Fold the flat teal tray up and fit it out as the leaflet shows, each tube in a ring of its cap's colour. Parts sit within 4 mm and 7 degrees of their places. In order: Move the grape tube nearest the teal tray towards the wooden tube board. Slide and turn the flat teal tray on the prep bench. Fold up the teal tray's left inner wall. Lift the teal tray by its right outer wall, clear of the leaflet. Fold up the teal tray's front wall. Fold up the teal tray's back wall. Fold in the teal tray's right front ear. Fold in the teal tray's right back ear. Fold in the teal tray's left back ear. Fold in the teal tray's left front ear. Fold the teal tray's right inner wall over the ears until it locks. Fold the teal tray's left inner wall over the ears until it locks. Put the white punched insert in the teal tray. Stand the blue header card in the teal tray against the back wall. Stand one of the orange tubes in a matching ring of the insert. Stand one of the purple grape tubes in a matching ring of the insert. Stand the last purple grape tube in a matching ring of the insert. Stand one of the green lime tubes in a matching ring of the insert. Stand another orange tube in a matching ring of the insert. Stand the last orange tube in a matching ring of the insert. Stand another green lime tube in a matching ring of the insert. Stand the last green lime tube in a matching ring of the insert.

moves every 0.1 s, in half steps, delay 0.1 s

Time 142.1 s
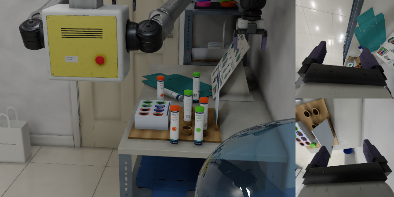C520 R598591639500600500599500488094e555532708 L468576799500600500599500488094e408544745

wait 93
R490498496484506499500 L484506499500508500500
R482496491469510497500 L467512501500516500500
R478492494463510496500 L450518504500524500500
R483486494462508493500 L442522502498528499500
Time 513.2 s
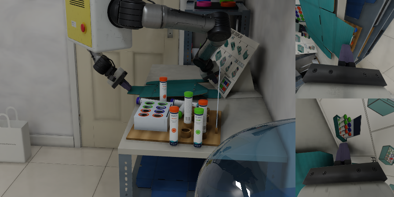C520 R587661758547577543587452490000e573575673 L477667745575565489436576509000e414609820

hold
hold
hold
hold
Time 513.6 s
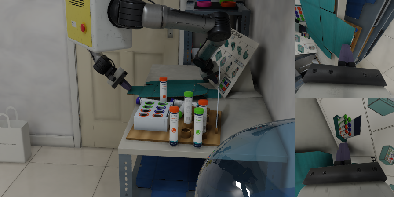C520 R587661758547577543587452490000e573575673 L477667745575565489436576509000e414609820

hold
hold
hold
hold
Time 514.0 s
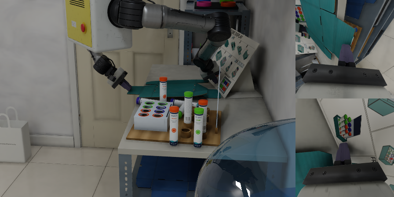C520 R587661758547577543587452490000e573576673 L477667745575565489436576509000e414609820

hold
hold
hold
hold
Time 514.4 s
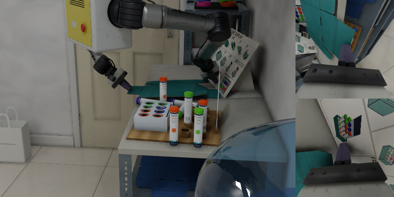C520 R587661758547577544587452490000e573576673 L477667745575565489436576509000e414609820

hold
hold
R508506491 L513498501499500497514
R505506491 L516498505499502497528
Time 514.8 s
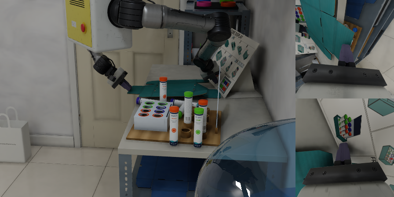C520 R587661758547577544587452490000e573576673 L477667745575565489436576509000e414608821

R503504492 L518498509
R500502493 L518500509499502497540
L518500509499502497540
R502502497 L517498511500500500540
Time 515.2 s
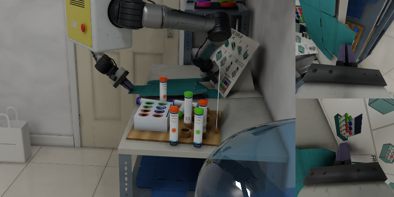C520 R587661757547577543587452490000e573576672 L479666746575565487436576511014e414606822

L516498512500500500540
L515498514499500497540
L513500513499502497538
L511500512
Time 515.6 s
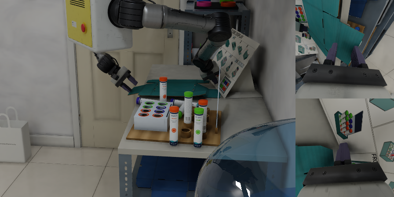C520 R587661757547577543587452490000e573576672 L481666749575565486436576511049e414604823

L509500508
hold
hold
hold
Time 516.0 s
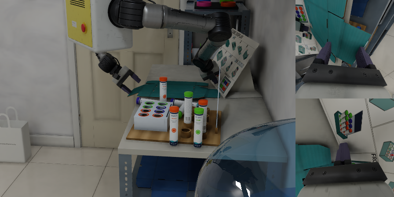C520 R587661757547577543587452490000e573576672 L482666750575564486437577511069e415604824

hold
hold
hold
hold
